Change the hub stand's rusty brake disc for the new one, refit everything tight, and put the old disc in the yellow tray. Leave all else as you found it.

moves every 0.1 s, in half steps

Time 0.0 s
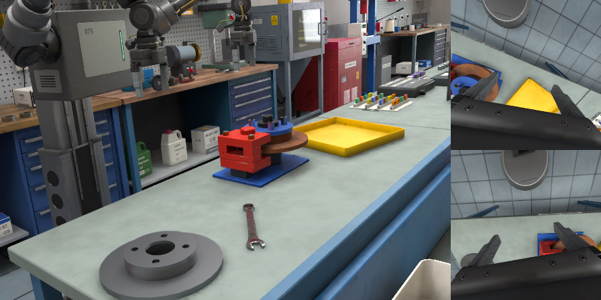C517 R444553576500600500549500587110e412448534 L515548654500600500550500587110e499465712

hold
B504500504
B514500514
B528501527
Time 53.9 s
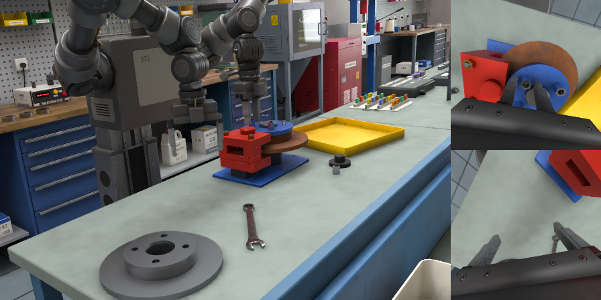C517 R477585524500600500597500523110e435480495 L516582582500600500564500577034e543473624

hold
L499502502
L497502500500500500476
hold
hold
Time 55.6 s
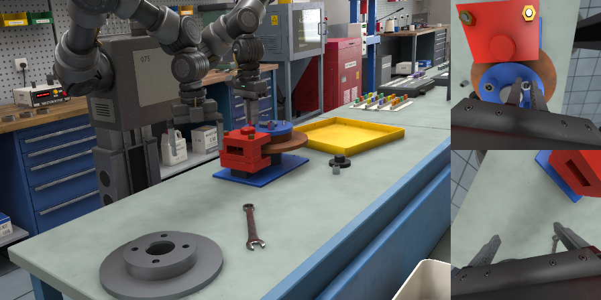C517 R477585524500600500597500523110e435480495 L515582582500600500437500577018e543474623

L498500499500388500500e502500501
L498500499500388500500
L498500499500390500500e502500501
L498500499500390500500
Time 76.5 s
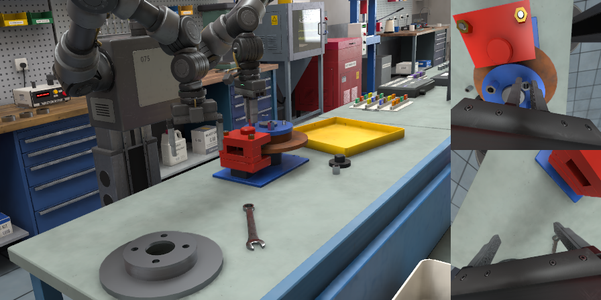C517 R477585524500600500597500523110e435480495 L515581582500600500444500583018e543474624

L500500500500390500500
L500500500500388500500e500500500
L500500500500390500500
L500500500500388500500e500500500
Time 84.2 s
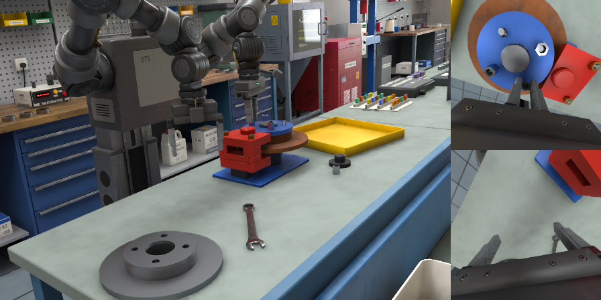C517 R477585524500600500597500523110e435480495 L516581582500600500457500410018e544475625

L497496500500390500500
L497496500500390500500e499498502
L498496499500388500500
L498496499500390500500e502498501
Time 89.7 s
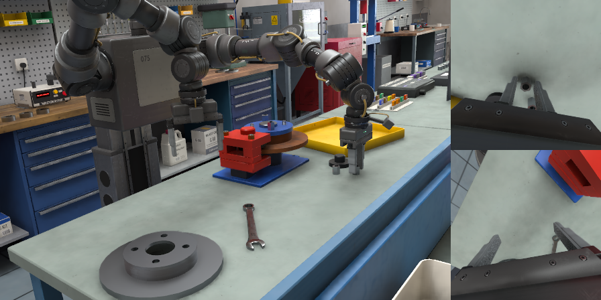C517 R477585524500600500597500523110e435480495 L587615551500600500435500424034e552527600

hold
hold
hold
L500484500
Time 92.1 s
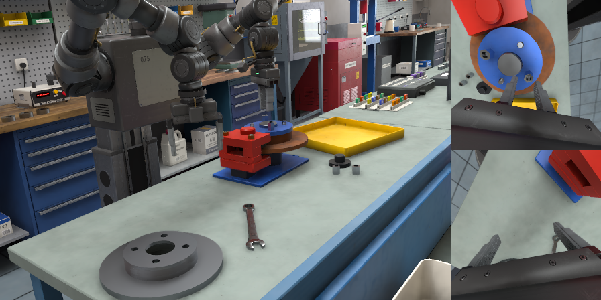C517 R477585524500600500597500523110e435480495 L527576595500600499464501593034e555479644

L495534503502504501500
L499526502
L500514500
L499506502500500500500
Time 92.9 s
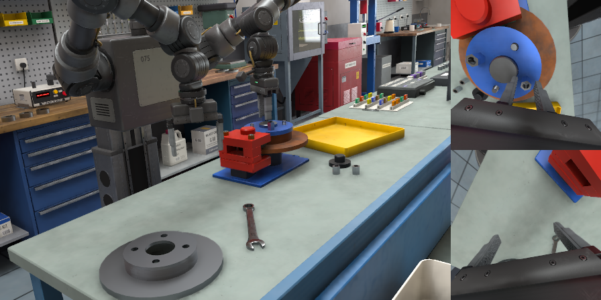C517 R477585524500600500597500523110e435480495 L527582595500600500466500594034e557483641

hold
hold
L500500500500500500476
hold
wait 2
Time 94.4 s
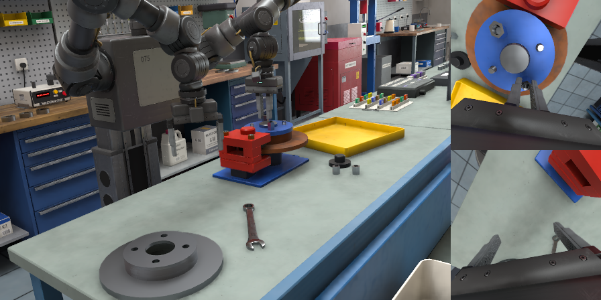C517 R477585524500600500597500523110e435480495 L527582595500600500411500545018e557483641

L498498499500388500500
L500498500500388500500
L500498500500390500500e496496499
L501498498500388500500
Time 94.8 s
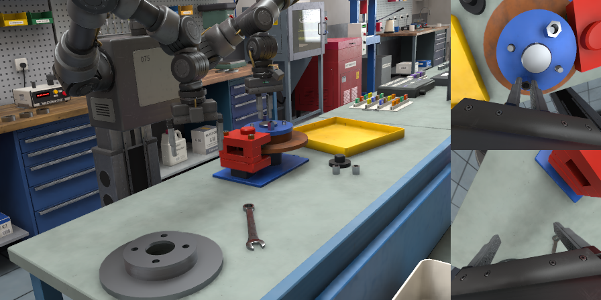C517 R477585524500600500597500523110e435480495 L527582595500600500407500464018e556482641

L501498498500388500500
L501498498500390500500e496496499
L501498498502388501500
L501498498502388501500e496494499
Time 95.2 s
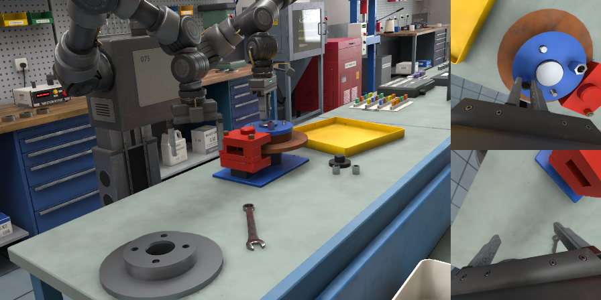C517 R477585524500600500597500523110e435480495 L527582595500600500464500407018e556481641

L501498498500388500500
L500498500500388500500
L500498500500388500500e496496499
L500498500500388500500
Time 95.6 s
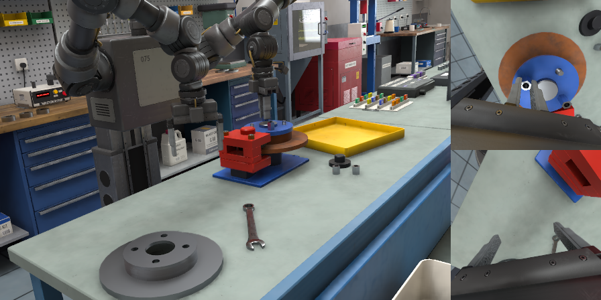C517 R477585524500600500597500523110e435480495 L527582595500600500545500411018e556481641

L500498500500388500500
L500498500500388500500e496494499
L500498500500388500500
L500498500502390501500
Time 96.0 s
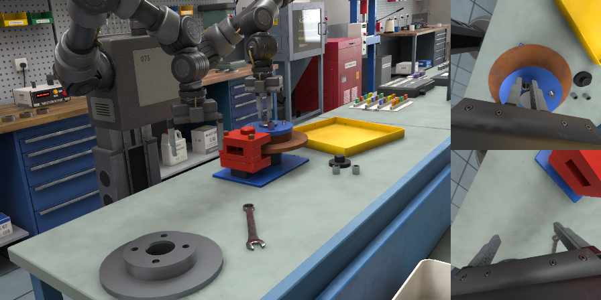C517 R477585524500600500597500523110e435480495 L527582595500600500596500473018e555480641

L500498500502410501500e497496500
L500498500500436500510
L500498500500464500500
hold
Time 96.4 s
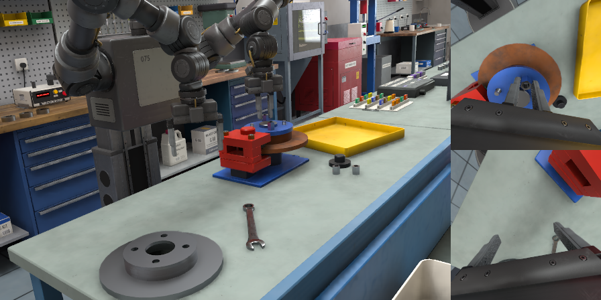C517 R477585524500600500597500523110e435480495 L527581595500600500597500523028e555480641

hold
L500500500500506500500
L500500500500536500500
L500500500500570500500
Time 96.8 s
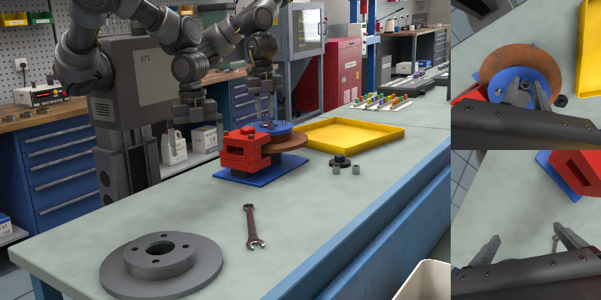C517 R477585524500600500597500523110e435480495 L527581595500600500599500513028e555480641

L500500500500594500500e500500500
L500500500500606500500
L499500502500610500500
L499500502500612500500e500500500
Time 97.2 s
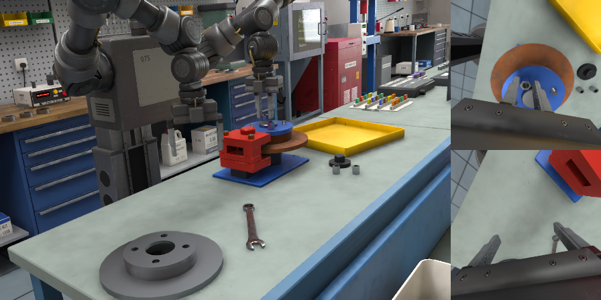C517 R477585524500600500597500523110e435480495 L527581595500600500581500441028e556481641

L500500500500612500500
L498500499498612499500
L498500499498612499500e500502500
L500500500500610500500
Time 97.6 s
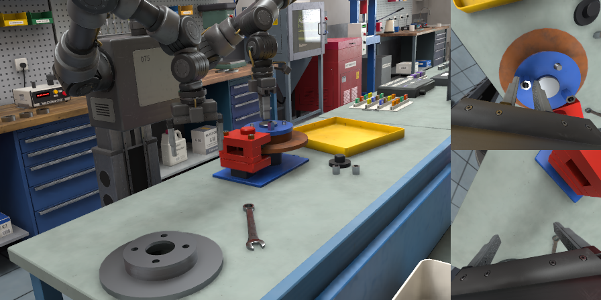C517 R477585524500600500597500523110e435480495 L527582595500600500511500401028e556481641

L502500501500612500500e500500503
L502500501500612500500
L500500500500610500500
L500500500500610500500e500502500
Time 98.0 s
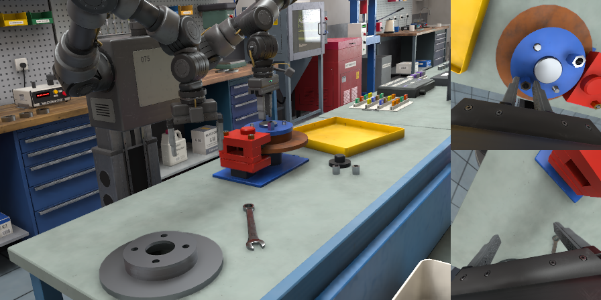C517 R477585524500600500597500523110e435480495 L527581595500600500433500425028e556482641

L500500500500612500500
L499498502500612500500
L499500502500610500500e502500501
L500500500500610500500
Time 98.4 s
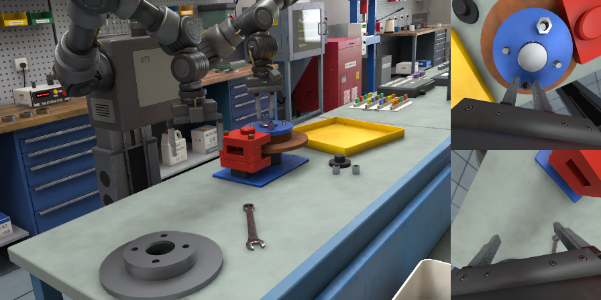C517 R477585524500600500597500523110e435480495 L527582595500600500400500498028e556482641

L498500499500612500500
L498500499499612502500e502502501
L500500500499610502500
L502498501500612500500
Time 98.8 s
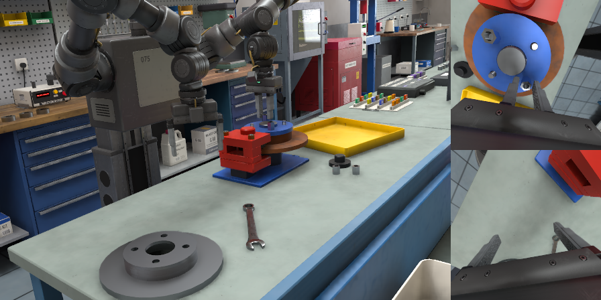C517 R477585524500600500597500523110e435480495 L527582595500600500432500573028e557482641

L500500500500612500500e500500497
L500500500500612500500
L500500500498602499500
L500500500500584500500
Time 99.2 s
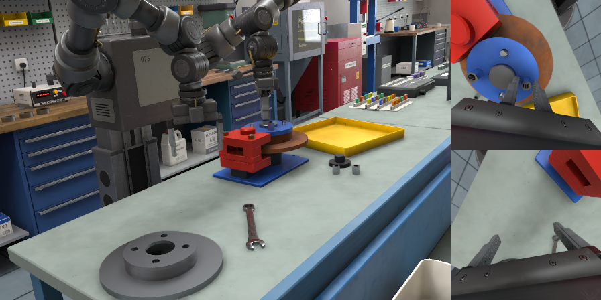C517 R477585524500600500597500523110e435480495 L527582595500600500506500600028e557483641

L500500500500552500500
hold
hold
L500500500500500500482
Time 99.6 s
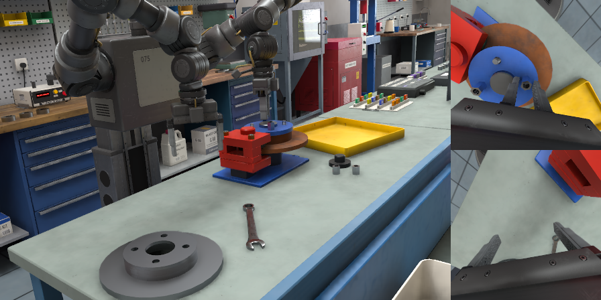C517 R477585524500600500597500523110e435480495 L527582595500600500528500596028e557484641

hold
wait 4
L498498499500500500492
hold
hold
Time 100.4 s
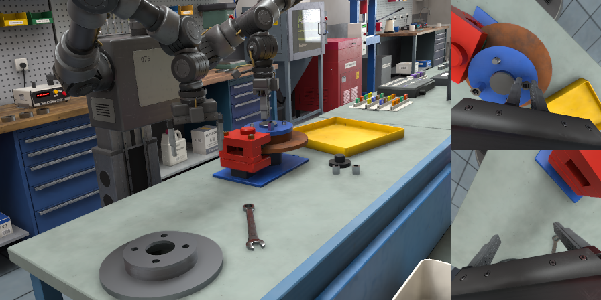C517 R477585524500600500597500523110e435480495 L527582595500600500528500596018e557484641

hold
hold
L498498499500464500500e496492502
L498498499500426500500
L498498499500406500500
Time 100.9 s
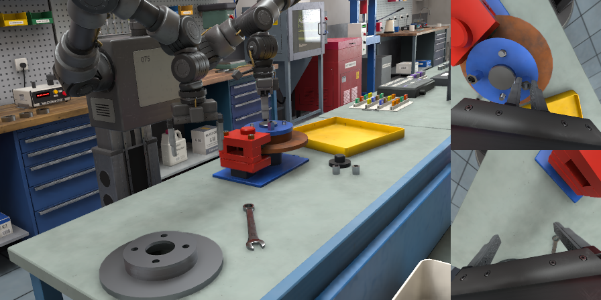C517 R477585524500600500597500523110e435480495 L527582595500600500493500600018e557483641

L498498499500396500500e497496500
L498498499500388500500
L498498499500386500500e497494500
L498498499500388500500
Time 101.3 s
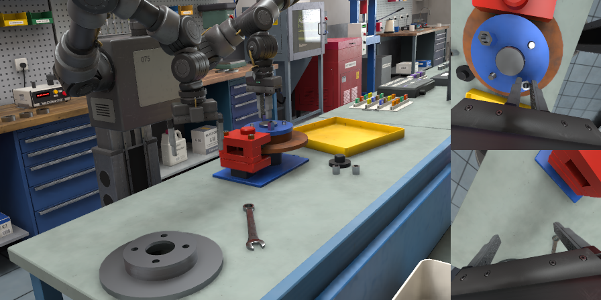C517 R477585524500600500597500523110e435480495 L527582595500600500422500563018e557482641

L498498499500388500500e497496500
L498498499500388500500
L500498497500388500500e497496500
L500498497500388500500
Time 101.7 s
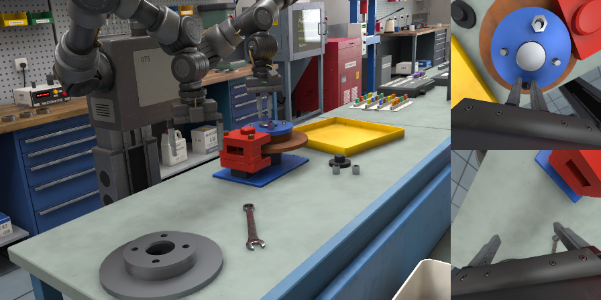C517 R477585524500600500597500523110e435480495 L527581596500600500401500485018e556482641

L500498497500388500500e497494500
L500498497500386500500
L501498498500388500500
L501498498500388500500e497496500
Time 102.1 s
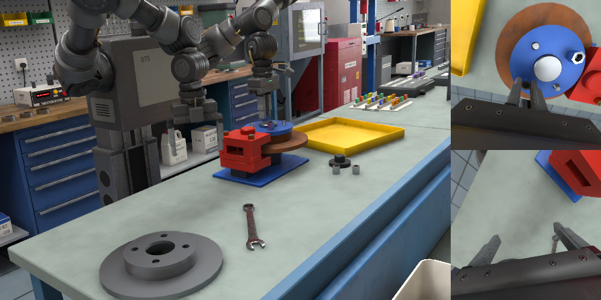C517 R477585524500600500597500523110e435480495 L527581595500600500445500416018e556482641

L501498498500390500500
L501498498500388500500e497494500
L501498498500388500500
L501498498500390500500e497496500
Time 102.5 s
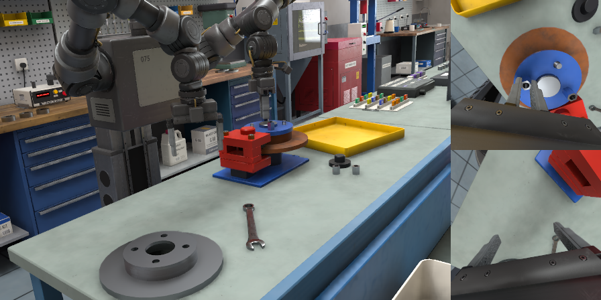C517 R477585524500600500597500523110e435480495 L527581595500600500525500403018e556481641

L501498498500390500500
L500498500500388500500e497496500
L500498500500388500500
L500498500500390500500e496494502
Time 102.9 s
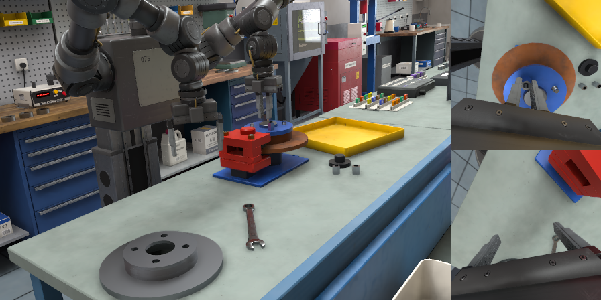C517 R477585524500600500597500523110e435480495 L527581595500600500589500454018e555480641

L500498500500390500500
L500498500500400500500
L500498500500414500510e499496502
L500498500500448500500
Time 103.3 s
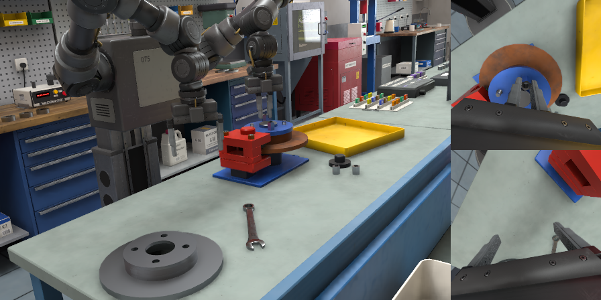C517 R477585524500600500597500523110e435480495 L527581595500600500598500520019e555480641

L500500500500482500500
hold
L500500500500506500500
L500500500500536500500
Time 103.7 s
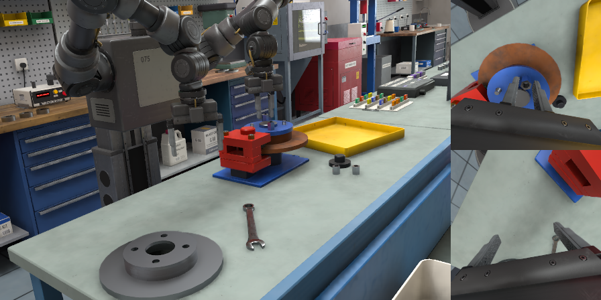C517 R477585524500600500597500523110e435480495 L527581595500600500598500519028e555480641

L499500502500570500500e502500501
L499500502500594500500
L500498500500606500500e502500501
L500500500500610500500
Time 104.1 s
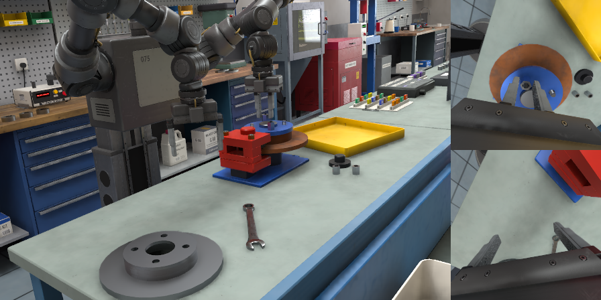C517 R477585524500600500597500523110e435480495 L527581595500600500587500450028e555480641

L500500500500612500500e500500500
L500500500500612500500
L500498500500612500500
L500500500500612500500e500500500
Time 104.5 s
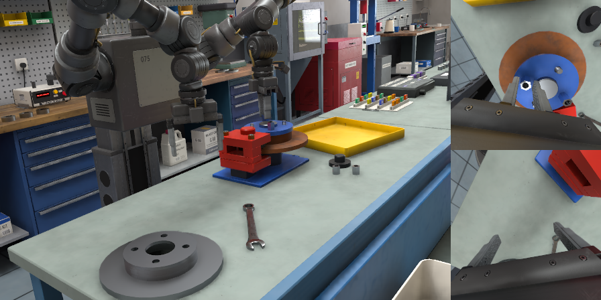C517 R477585524500600500597500523110e435480495 L527581595500600500521500402028e556481641

L500500500500612500500
L500500500500612500500
L500500500500610500500e502502501
L500500500500610500500
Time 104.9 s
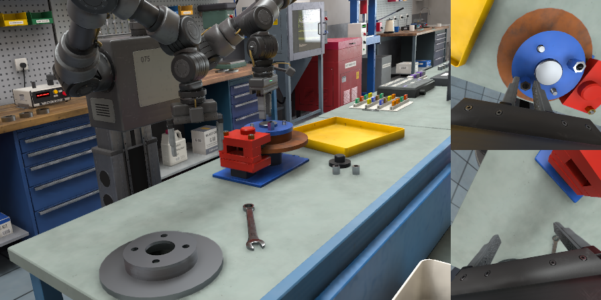C517 R477585524500600500597500523110e435480495 L527581595500600500442500419028e556481641

L499500502500612500500
L499500502500612500500e502500501
L500500500499610502500
L500498500499612502500
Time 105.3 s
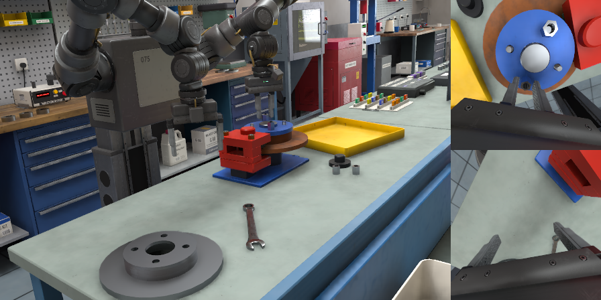C517 R477585524500600500597500523110e435480495 L527581595500600500401500489028e556482641

L500500500498612499500e500500500
L500500500498610499500
L500500500500610500500
L500500500500612500500e501500498
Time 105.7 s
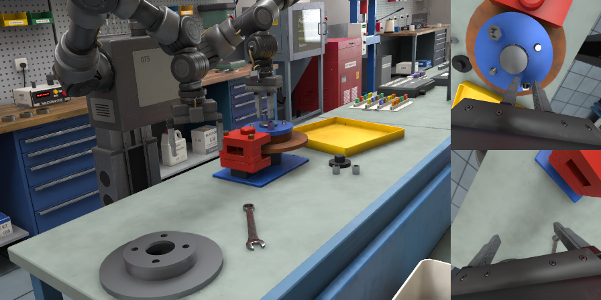C517 R477585524500600500597500523110e435480495 L527581595500600500425500567028e557483641

L500500500500610500500
L500500500500610500500
L500500500500608500500e499502502
L500498500500600500500
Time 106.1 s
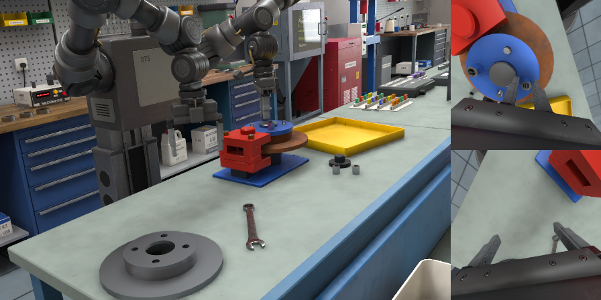C517 R477585524500600500597500523110e435480495 L527581595500600500497500600028e557483641

L499498502500588500500
L499500502500552500500
L500500500500518500500
hold
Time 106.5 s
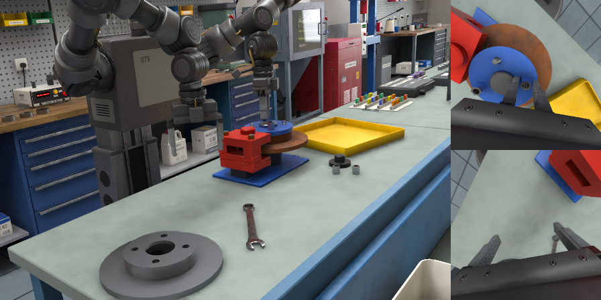C517 R477585524500600500597500523110e435480495 L527581595500600500529500596028e557483642

L500500500500500500482
hold
hold
hold
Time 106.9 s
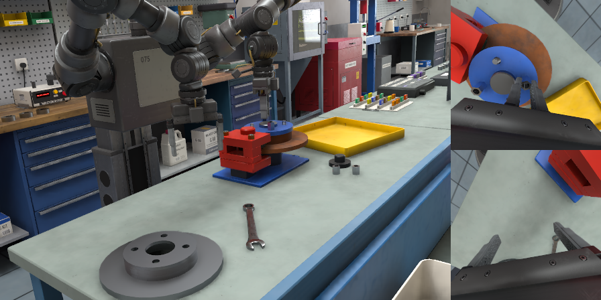C517 R477585524500600500597500523110e435480495 L527581595500600500529500596018e557483642

hold
L500500500500500500492
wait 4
L500500500500464500500e497494498
L500500500500426500500
L498500499500404500500
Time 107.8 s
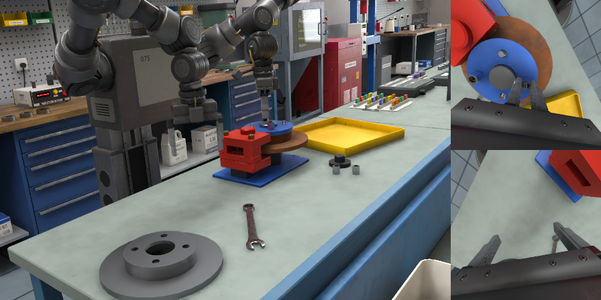C517 R477585524500600500597500523110e435480495 L527581595500600500494500600018e557483641

L498500499500394500500e497498500
L498500499500390500500
L498500499500388500500e497496500
L498500499500388500500
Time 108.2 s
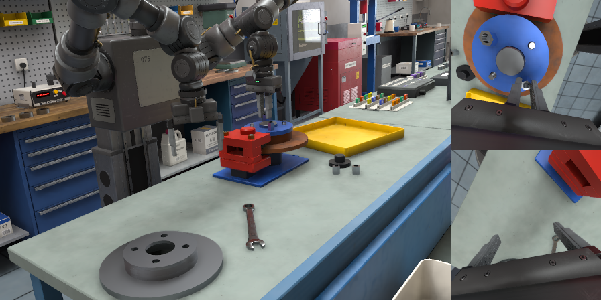C517 R477585524500600500597500523110e435480495 L527581595500600500422500563018e556482641

L498500499500390500500
L498500499500390500500e498496499
L498500499500388500500
L500500500500388500500e497496500
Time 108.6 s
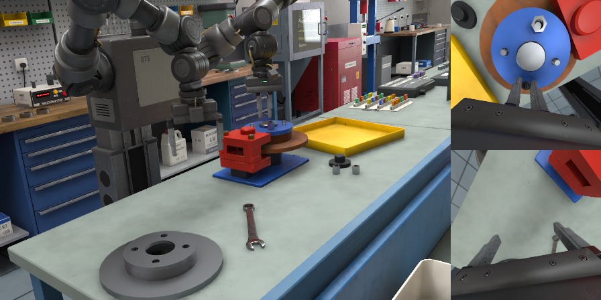C517 R477585524500600500597500523110e435480495 L527581595500600500401500485018e556482641

L501500498500388500500
L501500498500388500500
L501500498500388500500e497496500
L501500498500388500500
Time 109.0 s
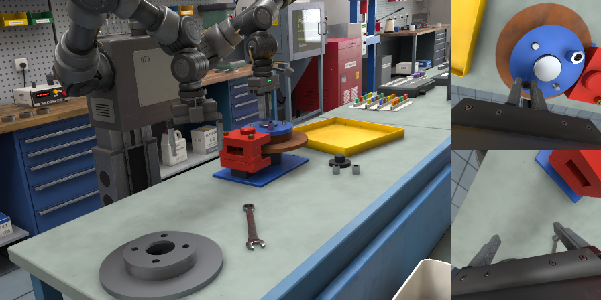C517 R477585524500600500597500523110e435480495 L527581595500600500445500416018e556481641

L501500498500388500500e497494500
L501500498500388500500
L501500498500388500500
L500500500500388500500e497496500
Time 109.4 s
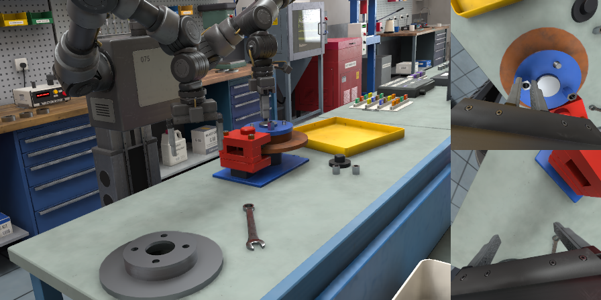C517 R477585524500600500597500523110e435480495 L527581595500600500525500403018e556481641

L500500500500390500500
L500500500500390500500
L500500500500388500500e497496500
L500500500500390500500
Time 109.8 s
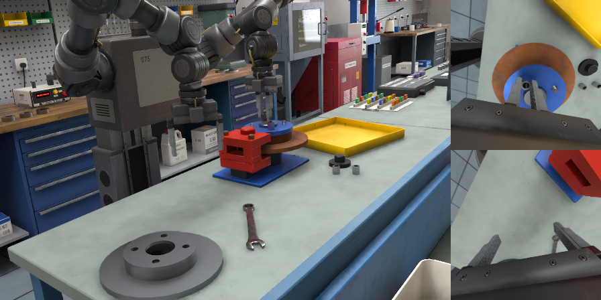C517 R477585524500600500597500523110e435480495 L527581595500600500588500453018e555480641

L500500500500390500500
L500500500500398500500e499496502
L500500500500414500510
L500500500500448500500
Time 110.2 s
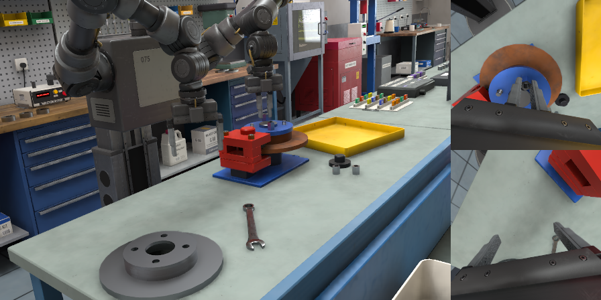C517 R477585524500600500597500523110e435480495 L527581595500600500598500520021e554479641

hold
hold
L500500500500506500500
L500500500500536500500
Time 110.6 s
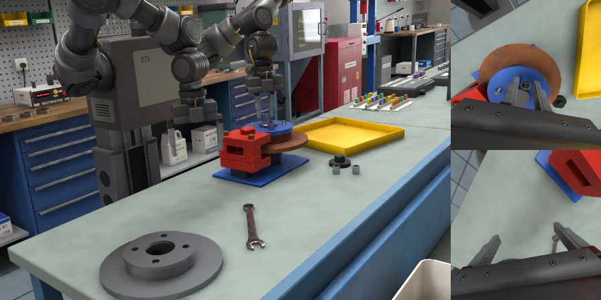C517 R477585524500600500597500523110e435480495 L527581595500600500598500519028e555480641

L500500500500570500500e500498500
L500500500500594500500
L500498500500606500500
L499500502500612500500e502502501
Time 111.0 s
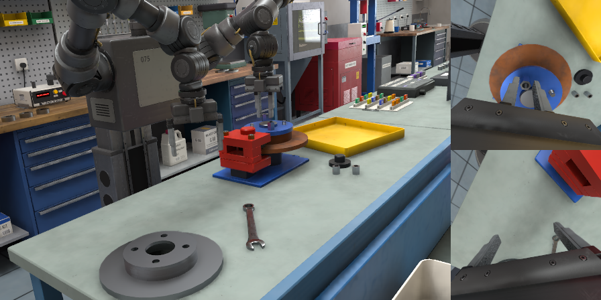C517 R477585524500600500597500523110e435480495 L527581595500600500586500450028e555480641

L500500500500614500500
L500500500500612500500e500500500
L498500499500610500500
L500498500500610500500
